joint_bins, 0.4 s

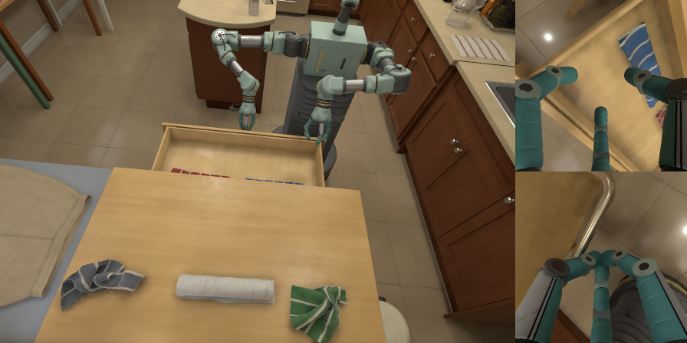R joints 96 92 -124 136 -155 63 43, 369 -412 763, 50 0 -87, -87 0 -50, 0, tips 0 -7 146, 7 4 147, -6 5 147. L joints 106 3 -102 100 -133 96 71, 519 -71 914, 47 0 -88, 88 0 47, 60, tips 0 38 146, 33 -19 147, -33 -19 147. Torso joints 258. Base. Camera 1403 -341 1848, -58 1 -82, -8 99 7

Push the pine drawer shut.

127 111 132 111 139 122 131 0 128 131 126 123 125 125 132 126 125 127 128 128 126 128 127 127 108 128 128 128 128 128 128 128 128 128 128 128 128 128
